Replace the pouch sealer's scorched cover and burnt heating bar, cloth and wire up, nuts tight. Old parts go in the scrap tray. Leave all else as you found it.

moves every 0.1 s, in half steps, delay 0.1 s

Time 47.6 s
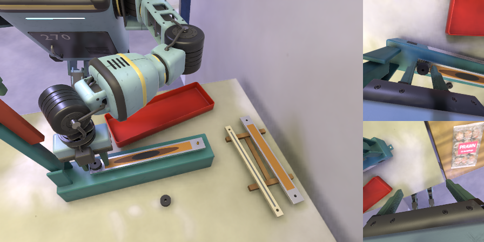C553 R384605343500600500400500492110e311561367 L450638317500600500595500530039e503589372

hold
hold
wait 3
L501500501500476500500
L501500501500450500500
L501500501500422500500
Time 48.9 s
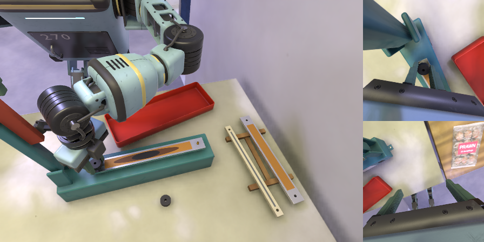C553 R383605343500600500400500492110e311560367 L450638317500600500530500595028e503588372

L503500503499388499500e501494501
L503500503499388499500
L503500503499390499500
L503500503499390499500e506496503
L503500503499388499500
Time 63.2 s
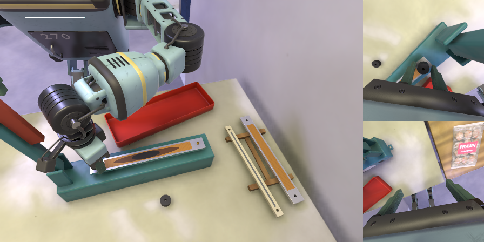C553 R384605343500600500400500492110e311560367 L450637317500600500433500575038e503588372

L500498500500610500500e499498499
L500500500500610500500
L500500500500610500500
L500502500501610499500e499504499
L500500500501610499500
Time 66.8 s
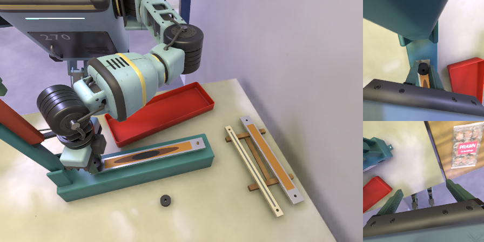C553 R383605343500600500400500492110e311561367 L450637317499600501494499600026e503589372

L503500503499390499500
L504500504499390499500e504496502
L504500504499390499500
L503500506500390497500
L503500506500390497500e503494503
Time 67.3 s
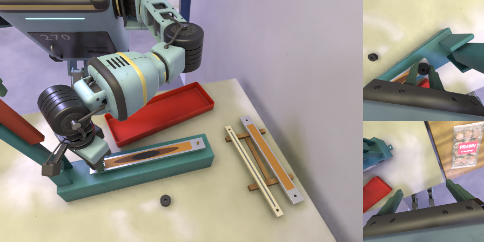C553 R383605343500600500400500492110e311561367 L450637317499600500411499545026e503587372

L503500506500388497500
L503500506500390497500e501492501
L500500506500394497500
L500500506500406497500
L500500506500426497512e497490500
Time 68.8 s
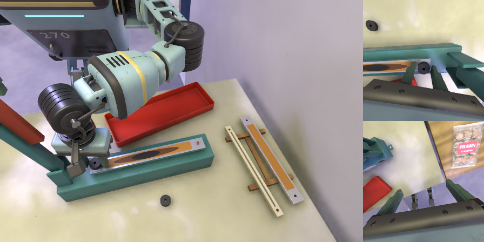C553 R384605343500600500400500492110e311560367 L450637317500600500401500511038e503587372

L500498500501610501500
L500494500500610500500e501498501
L501502501501610499500
L500502500500610500500e500500500
L499502499500610500500
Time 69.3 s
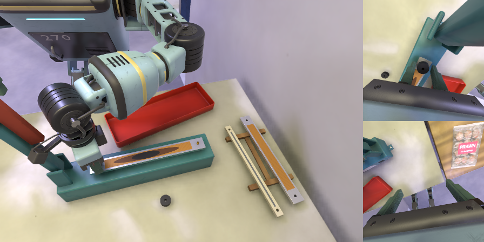C553 R384604343500600500400500492110e311561367 L450637317500600500460500592038e503588372

L500500500500610500500
L500502500501610499500e500504500
L500500500501610499500
L500498500500610500500e500498500
L500500500501610501500
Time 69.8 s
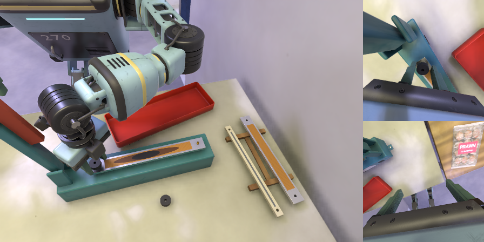C553 R384605343500600500400500492110e311561367 L450637317500600500559500581038e503589372

L500502500500610500500
L500502500500610500500e497500497
L500498500501610499500
L500498500501608499500
L500502500500594500500
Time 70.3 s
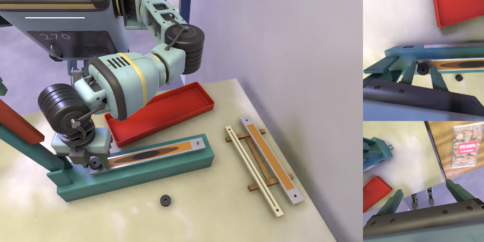C553 R384605343500600500400500492110e311560367 L450637317500600500600500491038e503589372

L500500500501572501500
L500500500500540500500
L500500500500514500500
hold
L500500500500498500462
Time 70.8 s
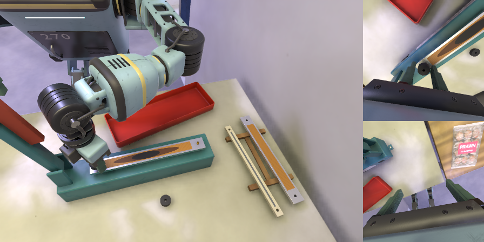C553 R384605343500600500400500492110e311560367 L450637317500600500580500440038e503590372

hold
L500500500500500500500
hold
hold
hold
L499500501500470500500e500492500
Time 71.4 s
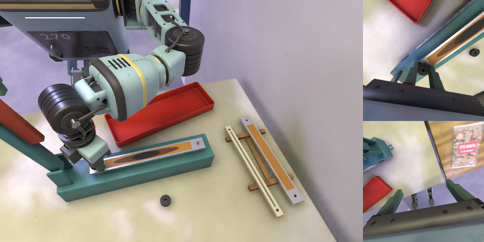C553 R384605343500600500400500492110e311560367 L450637317500600500580500440027e503590372

L499500501500438500500
L500500500500414500500
L500500500499398501500e499494499
L500500500499390501500
L500500500499390499500
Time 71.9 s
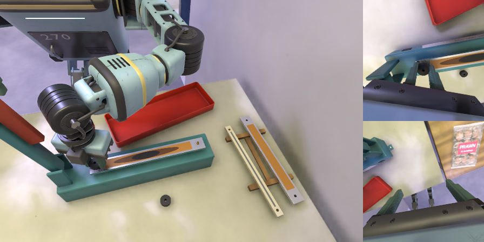C553 R384604343500600500400500492110e311560367 L450637317500600500600500497027e503589372

L501500499499390499500
L501500499499390501500e500492500
L503500500500390500500
L503500500499388499500
L503500500499388499500
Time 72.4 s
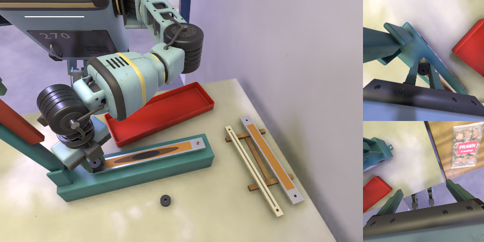C553 R383604343500600500400500492110e311560367 L450637317500600501554500584027e503588372

L504500502499390499500e506496503
L504500502499390499500
L503500503499390499500e501494501
L503498503500390500500
L503498503500390500500e500492500
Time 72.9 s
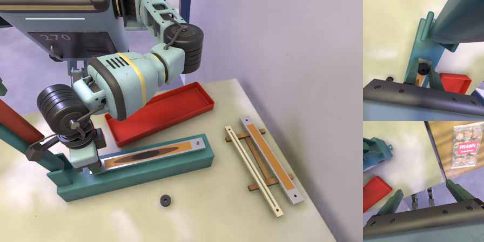C553 R383604343500600500400500492110e311560367 L450637317500600500454500589026e503588372

L503498503499388499500
L501498504500388500500
L501496504500390500500e501490501
L501496504500390500500
L501496504500390500500
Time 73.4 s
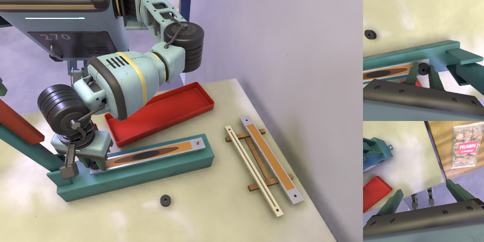C553 R384605343500600500400500492110e311560367 L450637317500600500400500505026e503587372

L501496504500394500500
L501494504500406500500e501490501
L501494504500424500500
L500494503500458500500
hold
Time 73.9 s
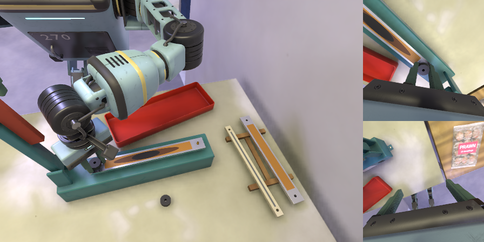C553 R384605343500600500400500492110e311561367 L450637317500600500435500424026e503586372

L498494504500498500500
hold
hold
L500494503500504500512
L500494503500512500500
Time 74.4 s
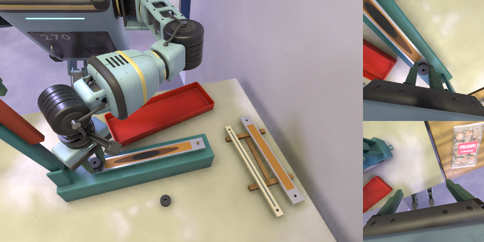C553 R384605343500600500400500492110e311560367 L450637317500600500441500420026e503586372

L500496503500534500500
L500502500500560500500
L500502500500584500500e499498499
L500500500500600500500
L500500500500608500500
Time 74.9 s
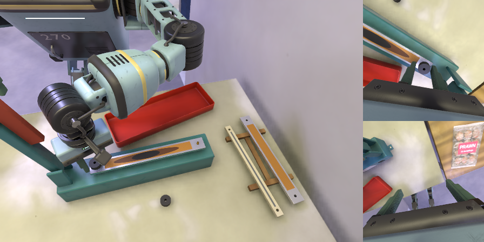C553 R384605343500600500400500492110e311561367 L450636317500600500412500452038e503586372

L500502500501610499500
L500500500501610499500e500504500
L500500500500610500500
L500500500500610500500e500500500
L500498500500610500500
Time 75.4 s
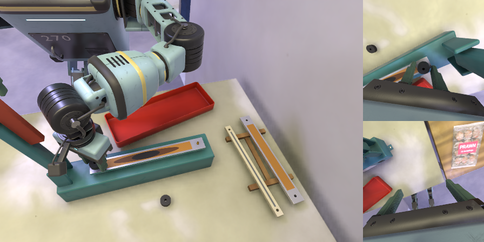C553 R383605343500600500400500492110e311561367 L450637317500600500414500550038e503588372

L500502500501610499500
L500504500501610499500e499504499
L499500499500610500500
L500498500500610500500
L500500500501610499500e501502501
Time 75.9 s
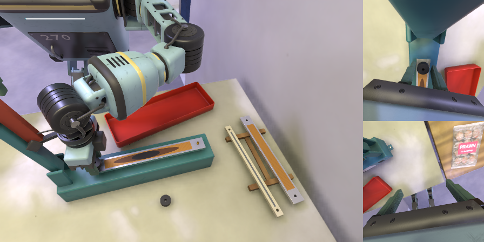C553 R384605343500600500400500492110e311561367 L450637317500600500500500600038e503588372

L500502500501610499500
L500500500501610501500e500500500
L500500500501612501500
L500502500500610500500
L500502500500610500500e499498499
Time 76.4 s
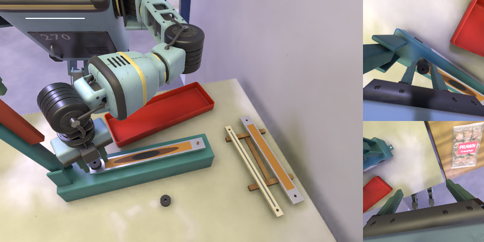C553 R384604343500600500400500492110e311560367 L450636317500600500587500550038e503589372

L500498500500610500500
L500500500500608500500
L500502500501592499500
L500500500501572499500
L500500500500540500500
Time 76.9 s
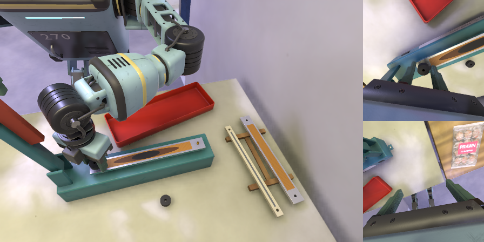C553 R384605343500600500400500492110e311560367 L450637317500600500590500455038e503590372

hold
hold
L500500500500500500462
hold
hold
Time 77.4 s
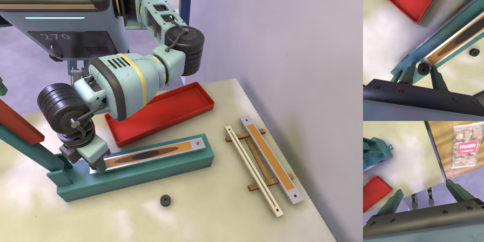C553 R384605343500600500400500492110e311560367 L450637317500600500580500440032e503590372

hold
hold
hold
L499500501500480500500e500494500
L499500501500458500500
L499500501500428500500
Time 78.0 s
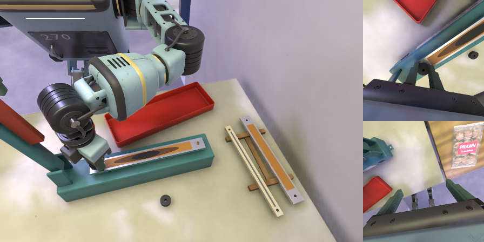C553 R384605343500600500400500492110e311560367 L450637317500600500586500449026e503589372

L500500500499404501500e499494499
L500500500499392501500
L500500500500390500500
L500500500500390500500
L500500500500390500500e500494500
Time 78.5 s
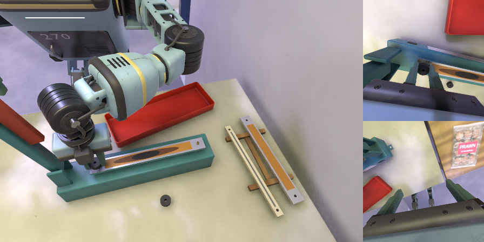C553 R384605343500600500400500492110e311560367 L450637317500600500592500538026e503589372

L501500501500390500500
L503500500499390499500
L503500500499390499500e501496501
L501500501500390500500
L501500501500388500500e500496500
